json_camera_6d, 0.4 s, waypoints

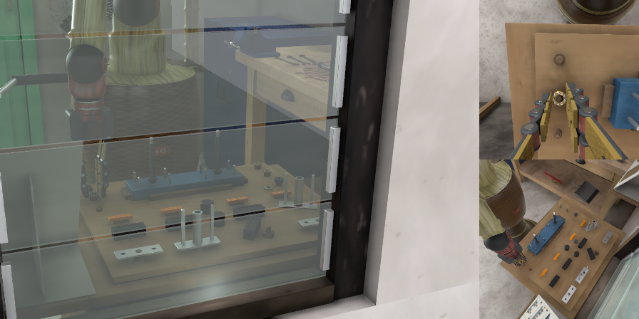R -325 61 1421, -3 94 34, 89 -13 43, 20. Base. Camera 596, 2 -94 -34
{"arm": {"position": [-0.325, 0.061, 1.421], "rotation": [-0.450, -0.317, 0.834, 0.892, -0.132, 0.432], "gripper": 0.020}, "base": [0.000, 0.000, 0.000]}

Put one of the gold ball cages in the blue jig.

{"arm": {"position": [-0.313, -0.007, 1.401], "rotation": [-0.451, -0.318, 0.834, 0.892, -0.132, 0.432], "gripper": 0.000}, "base": [0.000, 0.000, 0.000]}
